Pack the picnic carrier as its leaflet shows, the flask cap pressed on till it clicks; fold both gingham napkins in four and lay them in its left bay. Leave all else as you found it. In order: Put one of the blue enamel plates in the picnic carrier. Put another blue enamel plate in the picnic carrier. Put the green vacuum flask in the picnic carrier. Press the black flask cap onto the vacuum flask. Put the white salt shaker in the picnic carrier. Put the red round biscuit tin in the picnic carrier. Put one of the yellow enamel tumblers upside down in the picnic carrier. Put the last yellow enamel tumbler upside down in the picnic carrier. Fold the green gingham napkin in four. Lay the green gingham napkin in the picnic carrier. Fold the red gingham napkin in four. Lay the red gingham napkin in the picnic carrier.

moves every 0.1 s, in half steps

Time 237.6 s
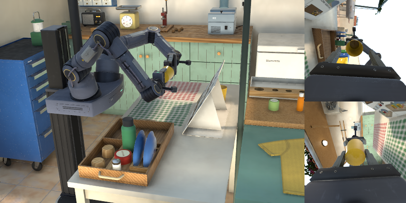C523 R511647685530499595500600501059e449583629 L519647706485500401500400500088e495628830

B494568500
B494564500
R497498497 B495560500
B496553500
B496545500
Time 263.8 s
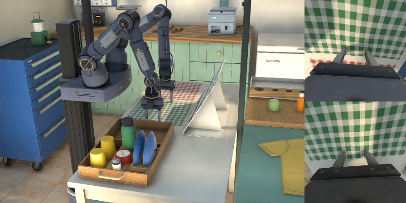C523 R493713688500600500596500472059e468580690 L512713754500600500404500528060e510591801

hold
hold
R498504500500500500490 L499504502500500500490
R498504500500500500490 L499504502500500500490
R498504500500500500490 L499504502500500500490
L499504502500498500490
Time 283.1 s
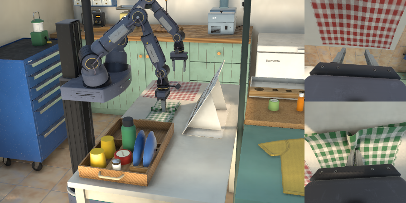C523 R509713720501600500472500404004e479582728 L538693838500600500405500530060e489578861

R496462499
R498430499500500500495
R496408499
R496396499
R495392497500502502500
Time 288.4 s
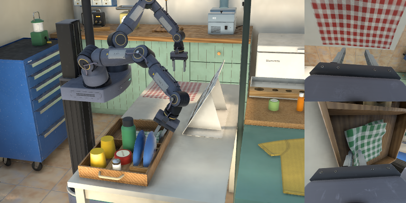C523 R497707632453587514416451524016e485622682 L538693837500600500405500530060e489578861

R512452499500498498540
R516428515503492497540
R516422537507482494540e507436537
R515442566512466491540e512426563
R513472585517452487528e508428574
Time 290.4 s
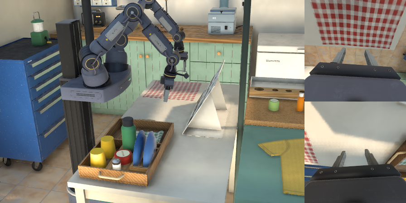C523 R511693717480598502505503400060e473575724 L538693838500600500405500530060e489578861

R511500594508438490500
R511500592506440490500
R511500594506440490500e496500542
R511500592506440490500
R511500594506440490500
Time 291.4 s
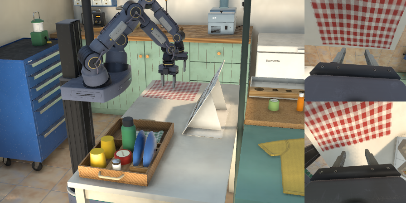C523 R517693766498600499591501459060e471576742 L538693838500600500405500530060e489578861

R505500552502466493500
R502498526501482498500
hold
R498498499502500500500
hold
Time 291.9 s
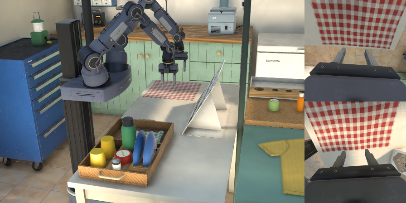C523 R518693772500600500596500470060e471577744 L538693838500600500405500530060e489578861

hold
R497518497 L493518498
R495540495500500500500 L491538498500498500500
R493564496500498500500 L487560497e531536507
R493572496 L487572497500498500500
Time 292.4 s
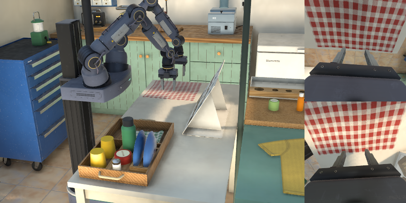C523 R517703771500600500596500471060e475581746 L537703837500600500404500529060e493582862

R493564498 L489566497
R496546499 L496546499
R498532499 L498530499
R498522499 L498522499
R498510499 L500510498
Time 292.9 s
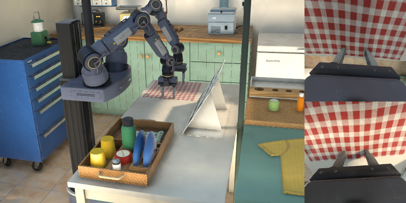C523 R517713771500600500596500471060e479589748 L536713837500600500404500529060e499589862

hold
R498504499
hold
R498504499500498500490 L498504499500500500490
R498504499500498500490 L498504499500500500490
R498504499500500500490 L498504499500498500490
L496504501500498500490
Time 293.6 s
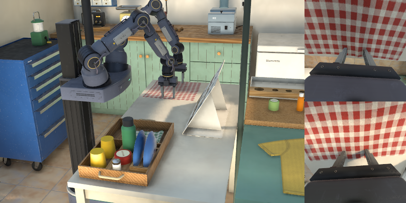C523 R517713771500600500596500471060e480589748 L536713837500600500404500529051e499589861

L496504501500500500490
R496504499500500500490 L496504501500500500490
R496504499500500500490 L496504501500500500490
R496504499500500500490 L496504501500500500490
L496504499500500500490
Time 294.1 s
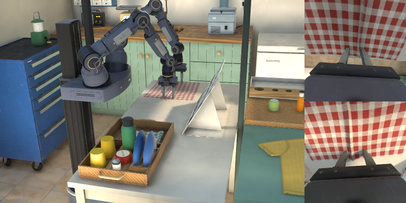C523 R517713771500600500596500471048e480589748 L536713837500600500404500529037e499589861

R496504499500500500490 L498504499500500500490
R497504497500500500490 L498504499498500500490
R497504497500500500490 L498504499498500500490
R498504499500500500490 L496504501500500500490
R496504499500500500490 L496504501500500500491
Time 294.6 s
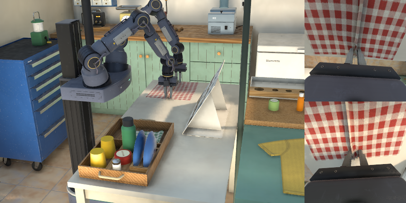C523 R517713771500600500596500471021e480589748 L536713837500600500404500529012e499589861

R496504499500500500490 L496504501500498500494
R495504497500500500491
R497504497500500500494
R497504497500500500495
hold
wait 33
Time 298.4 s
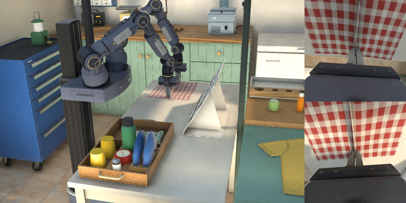C523 R517713771500600500596500471002e480589748 L536713837500600500404500528003e499589861

R495484497 L496484499
R492462494e481472497 L493460498
R484436487 L484436487500500500495
R479420481 L476420477
R472412472 L470412470
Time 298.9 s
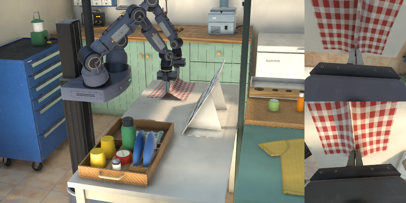C523 R515701769500600500596500471002e474580745 L534701835500600500404500528002e492581860

R467412467 L467410467
R459416459500500502500 L458416457501500504500
R448428449501500506500 L448430449501500506500
R437448437502500510500 L437448437502500510500
R429472431503498514500 L429470431503500514500
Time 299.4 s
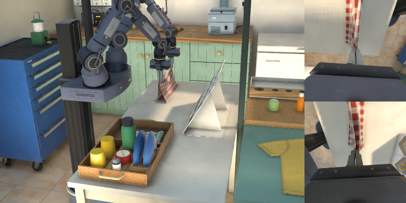C523 R503682757497600501596503471002e460564731 L522682823497600501404497528002e480567855

R424484426504498516500 L424482426504500516500
R423486424504500516500 L424486426504500516500
R424486426504500516500e464480447 L424486426504500516500
R424486428504500516500 L424486426504500516500
R424486428504500516500 L422486427504498516500e526506473
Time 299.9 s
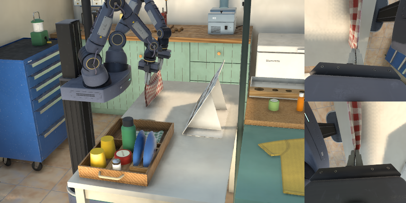C523 R484678737484599505595517473002e450558715 L503678803483599505405483528002e482565848

R432488426504500517500 L431488429504498517500
R474504438505498521500 L473502441505500521500
R521520453506498525500 L519520454508500525500
R554532468507500527500 L554534468509500527500
R563536478506500523500 L564538476506500523500
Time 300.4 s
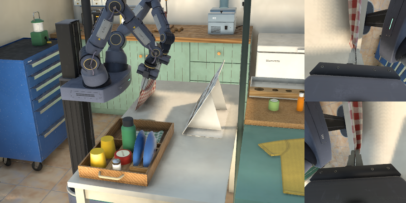C523 R482680723464593510589537474002e456563707 L500680789464593511411463525002e499575838

R561540481505500519500 L563538480505500519500
R559542481504500517500 L560542483504500516500
R561546481506500515500 L560546483505500513500
R562550482505500513500 L560550483505500513500
R560554483503500512500 L559552481505500513500
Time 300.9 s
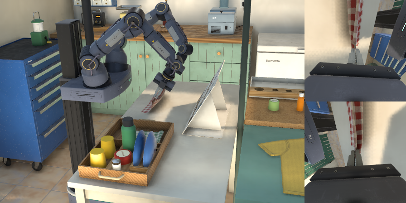C523 R499692718450585515582552477002e477582705 L517692784450585514418448524002e514594829

R555554482503500512500 L555554482503500512500
R551554483503500512500e552592503 L553554482502500510500
R551554483502500510500e547596505 L552554485502500510500
R552548485502500508500e540596504 L552548485504500509500
R550538485502500508500 L550538485504500507500
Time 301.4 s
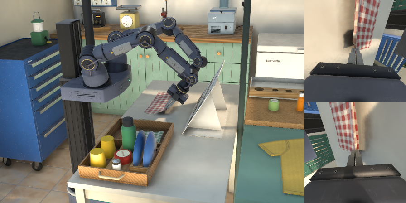C523 R513706714441579517576561478002e490606706 L532706780441579517424439522002e522616818

R542526487501500506500 L542526485501500506500
R531518490501500504500 L532518490501500504500
R517508494 L517508496
hold
R498498500
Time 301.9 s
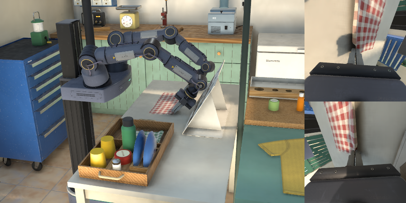C523 R521710712438577517574564479002e493619706 L540710778438577517426436521002e523626811

hold
R498498500502500500514 L498500500500500500514
hold
hold
hold
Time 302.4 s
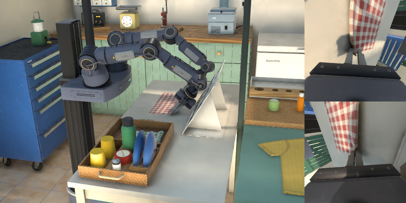C523 R521710712438577518574564479011e493619706 L539710778438577518426436521016e523626811

hold
hold
hold
hold
R508482498500500500540 L507478496
R516464496498502499540 L517458494
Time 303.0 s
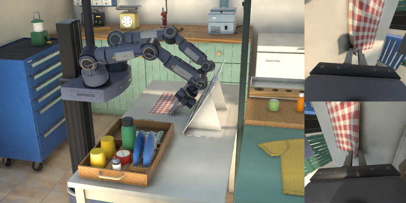C523 R522708711438577518574564479016e493619706 L541708777438577518426436521016e523625811

R516450506491512496540 L521450493
R511448520484524494540 L516458496
R502462532477534489535 L508474498
R494476541470542487500
R486484545469546485500
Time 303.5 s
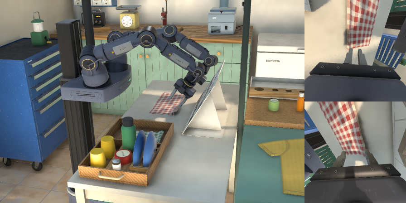C523 R523699718450585518569551448060e490604709 L544701777438577517426436521016e523623809

R488486544469546485500
R488486544472548486500
R489486546474548486500e476446551
R489484546474550486500
R489484546476550485500
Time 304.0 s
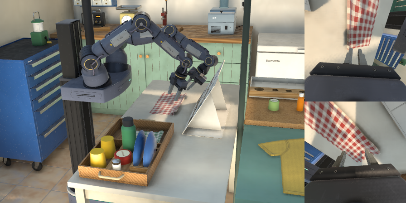C523 R521695730469594513542526413060e483587721 L544701777438577518426436521016e523623809

R488484544480550484500
R488484544482550484500
R488484544481552482500
R490484542483550482500
R488484544485552481500
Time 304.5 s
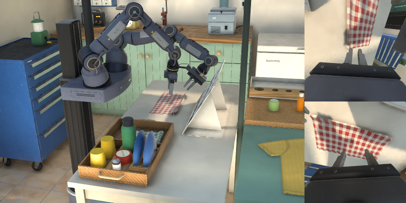C523 R518692742489599506500507400060e473576735 L544701777438577517426436521016e523623809

R488484542487550483500
R490486533488540486500
R494490524491530490500
R495496514494518493500
hold
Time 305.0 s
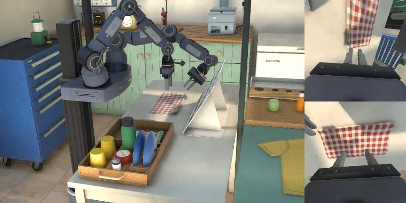C523 R517689749500600500472500404060e464572748 L544701777438577517426436521016e523623809

hold
hold
R500516498
R500536498
R502558500
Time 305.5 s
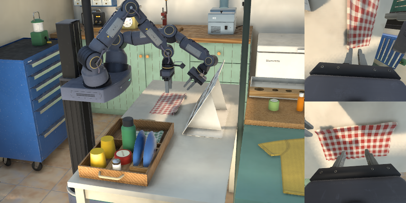C523 R517695749500600500472500404060e466574749 L544701777438577517426436521016e523623809

R502570500
R501572498
R500564498
R500548500e528536505
R498534500e520528505
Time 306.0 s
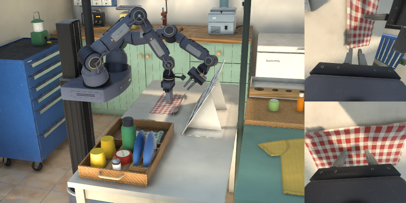C523 R518711748500600500472500404060e476585750 L544701777438577517426436521016e523623809

R498522500e513520503
R498516499e510516500
R500508498e508510498
Re506510499
hold
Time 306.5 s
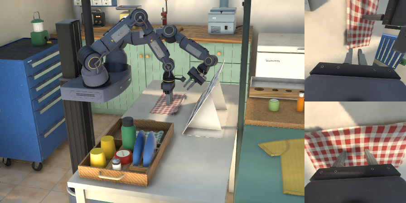C523 R517713749500600500472500404060e477587750 L544701777438577517426436521016e523623809

hold
R498508499500500500490
R498508499500500500490
R498508499500500500490
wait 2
R498508499500500500490
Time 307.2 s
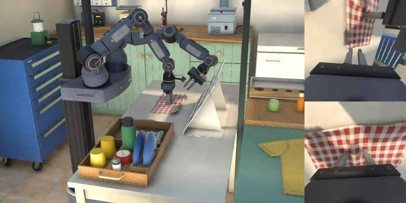C523 R518713749500600500472500404050e477587750 L544701777438577517426436521016e523623809

R498508499500500500490
R498508499500500500490
hold
R495508497500500500490
R495508497500500500490
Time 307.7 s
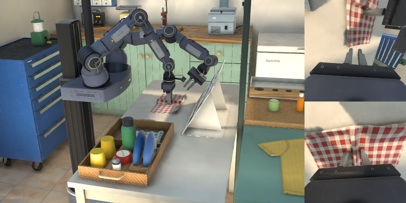C523 R518713749500600500472500404031e477587750 L544701777438577517426436521016e523623809

R495508497500500500490
R496508499500500500490
R496508499500500500490
R496508499500500500490
R495508497500500500494
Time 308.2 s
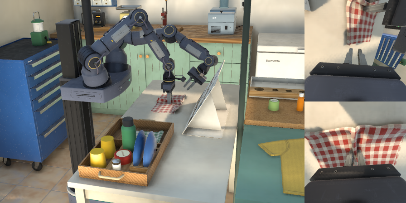C523 R518713749501600500472500404012e477587750 L544701777438577517426436521016e523623809

R495508497500500500494
R495508497500500502495
R495508497500500502495
hold
hold
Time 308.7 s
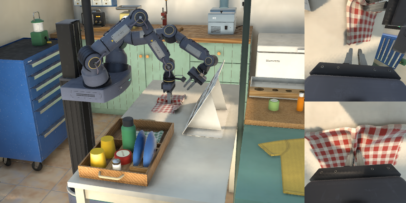C523 R518713749500600501472501404009e477587750 L544701777438577517426436521016e523623809

R495488497
R495462497
R498432499
R496412499
R496402501
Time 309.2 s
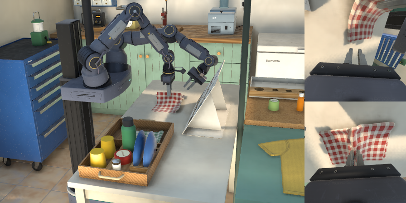C523 R517698748500600501472501404007e471578749 L544701777438577517426436521016e523623809

R497396497
R490394486498506500500e445446493
R481402466499514502500e447452486
R465424441500526506500
R454446417500538508500
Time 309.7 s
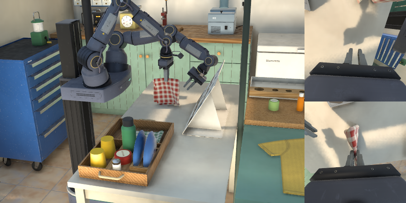C523 R513674739498600500460499408008e456564744 L544701777438577517426436521016e523623809

R448462406498542509500
R444466401498544509500
R442468401498544509500
R444468401499546511500
R445470403499544511500e484488471
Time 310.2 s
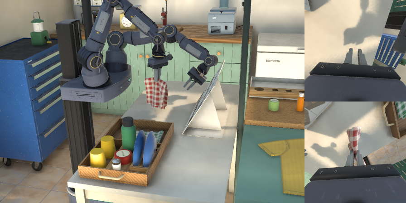C523 R499666713490599502427494432007e448557733 L544701777438577517426436521016e523623809

R445472403496544509500 L498498500
R440474402496544509500
R438478402496544509500
R434484403496542509500
R430488402494542510500
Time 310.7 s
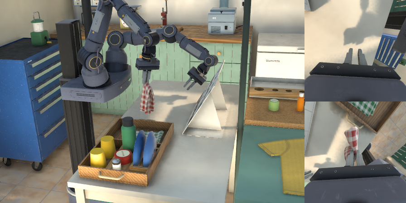C523 R484660687483599505407486466007e444555724 L544701777438577517426436521016e523623809

R430494408492540510500
R427496407493540512500e518510475
R425498407493540512500e526514473
R425498407492540510500e527516467
R426498409492540510500
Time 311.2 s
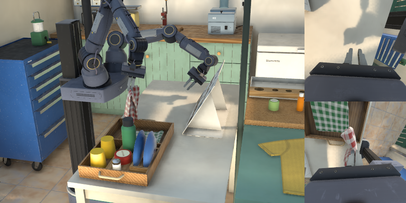C523 R465659663476597506403476503003e447557716 L544701777438577517426436521016e523623809

R429502413492538510500
R438518419494532508500
R451536430494526508500
R480556453497516505500
R507568471499506504500
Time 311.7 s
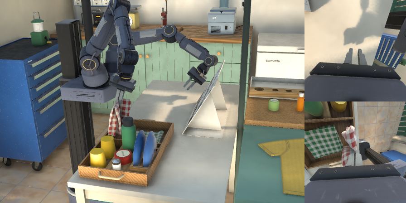C523 R454669645471595509408470526003e457565702 L544701776438577518426436521016e523623809

R535560483500500508500
R556548484501498512500
R564540484503500512500
R562542482502500510500
R560546483502500510500
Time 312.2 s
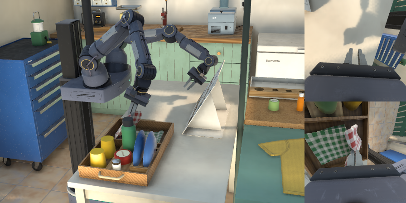C523 R469682640462592511412460525003e473581696 L544701776438577518426436521016e523623809

R560548483502500508500
R560550483502500508500
R558550485503500505500e536580479
R554554486501500506500
R554556484501500506500
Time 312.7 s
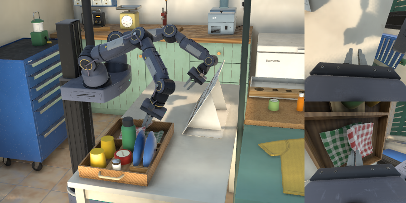C523 R485696636455588513415453524003e483602690 L544701776438577518426436521016e523623809

R552552485
R552546485500500502500
R545532489
R535522491
R519510495
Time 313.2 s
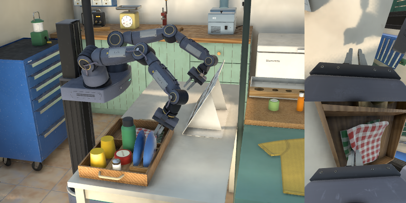C523 R497706632453587514416451524003e485619683 L544701776438577518426436521016e523623809

R506504499
hold
hold
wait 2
R499496502
hold
